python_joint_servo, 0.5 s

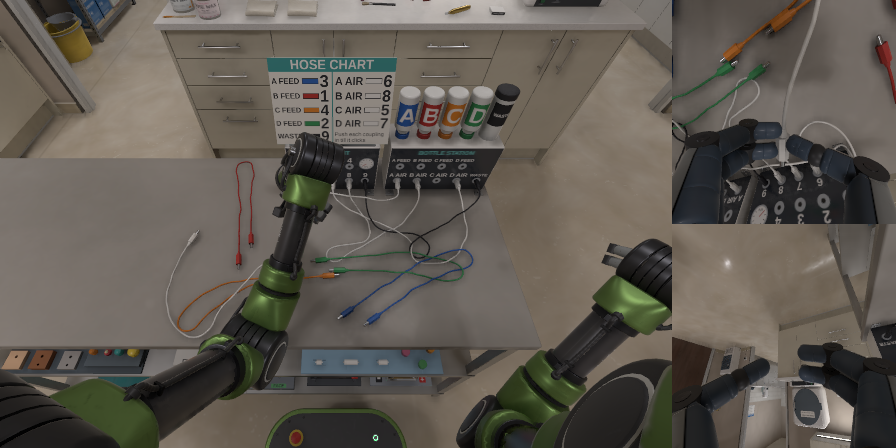R joints 45 3 135 -27 -84 -105, 412 -583 1009, 61 -33 -72, 42 91 -6, 27, tips 0 -22 129, 12 21 131, -12 21 131. L joints -24 24 108 -38 -113 -117, 566 61 962, 9 -13 -99, 53 84 -6, 4, tips 0 10 126, 12 -10 130, -12 -12 130. Torso joints 570. Base. Head 0 54. Camera 105 -2 1566, 58 0 -81, 0 -100 0
right.servo_j([0.787, 0.054, 2.349, -0.466, -1.460, -1.841])
right.gripper.move(0.027)
right.move_thumb(0.000, -0.022, 0.129)
right.move_index(0.012, 0.021, 0.131)
right.move_middle(-0.012, 0.021, 0.131)
left.servo_j([-0.418, 0.419, 1.889, -0.669, -1.969, -2.035])
left.gripper.move(0.004)
left.move_thumb(0.000, 0.010, 0.126)
left.move_index(0.012, -0.010, 0.130)
left.move_middle(-0.012, -0.012, 0.130)
torso.move(0.570)
base.move(0.000, 0.000, 0.000)
head.move(-0.002, 0.951)

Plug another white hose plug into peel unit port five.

right.servo_j([0.789, 0.054, 2.351, -0.464, -1.460, -1.842])
right.move_middle(-0.012, 0.022, 0.131)
left.servo_j([-0.272, 0.645, 1.391, -0.590, -1.962, -1.637])
left.gripper.move(0.000)
left.move_thumb(0.000, -0.006, 0.114)
left.move_index(0.012, 0.005, 0.121)
left.move_middle(-0.012, 0.004, 0.121)
head.move(0.001, 0.950)
